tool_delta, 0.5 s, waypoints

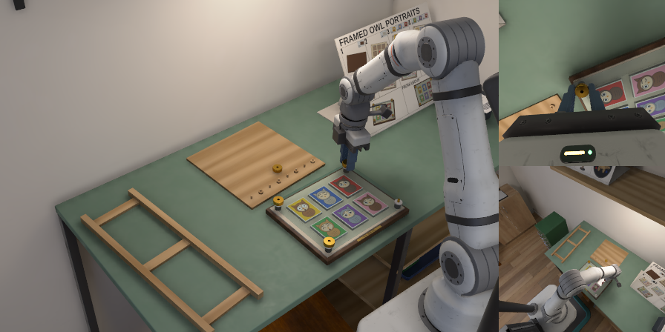R 260 981 1237, 0 100 0, 35 0 -94, 25. Base. Camera 1032, 0 63 78, 100 0 0

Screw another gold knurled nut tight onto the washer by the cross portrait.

R500500499500500602515 B500500500
